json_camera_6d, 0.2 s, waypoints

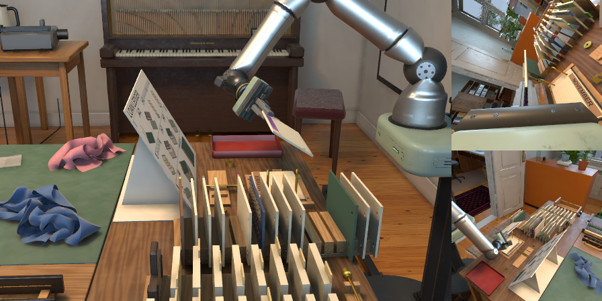R 106 -91 1327, 36 49 -79, -54 80 25, 4. Base. Camera 575, 1 -94 -35
{"arm": {"position": [0.106, -0.091, 1.327], "rotation": [-0.758, -0.343, -0.555, -0.545, 0.800, 0.250], "gripper": 0.004}, "base": [0.000, 0.000, 0.000]}

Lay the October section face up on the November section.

{"arm": {"position": [0.101, -0.075, 1.340], "rotation": [-0.831, -0.227, -0.508, -0.412, 0.865, 0.287], "gripper": 0.000}, "base": [0.000, 0.000, 0.000]}
